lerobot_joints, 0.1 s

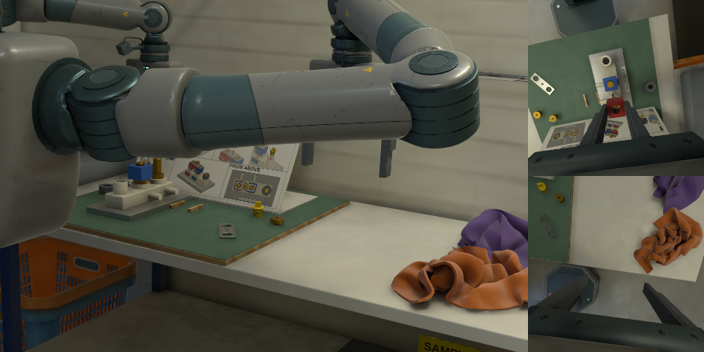R joints 116 78 -91 124 -72 107 -131, 417 -434 219, 0 0 -100, 0 -100 0, 128. L joints 110 28 -106 90 -72 84 56, 643 137 165, -1 0 -100, 6 100 0, 38. Torso joints 546. Base. Camera -775 -967 495, 84 49 -23, 51 -86 4
{"right_j1.pos": 115.5, "right_j2.pos": 78.0, "right_j3.pos": -90.7, "right_j4.pos": 124.1, "right_j5.pos": -71.6, "right_j6.pos": 106.9, "right_j7.pos": -131.2, "right_grip.pos": 100, "left_j1.pos": 110.4, "left_j2.pos": 27.7, "left_j3.pos": -105.8, "left_j4.pos": 90.3, "left_j5.pos": -71.6, "left_j6.pos": 84.4, "left_j7.pos": 55.5, "left_grip.pos": 29, "t1.pos": 545.8, "forward.pos": 0.0, "left.pos": 0.0, "turn_left.pos": 0.0}

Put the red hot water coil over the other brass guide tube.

{"right_j1.pos": 115.6, "right_j2.pos": 78.1, "right_j3.pos": -90.6, "right_j4.pos": 124.1, "right_j5.pos": -71.5, "right_j6.pos": 106.9, "right_j7.pos": -131.1, "right_grip.pos": 100, "left_j1.pos": 109.2, "left_j2.pos": 26.9, "left_j3.pos": -106.5, "left_j4.pos": 89.4, "left_j5.pos": -72.9, "left_j6.pos": 82.8, "left_j7.pos": 58.8, "left_grip.pos": 0, "t1.pos": 545.9, "forward.pos": 0.1, "left.pos": 0.0, "turn_left.pos": 0.0}
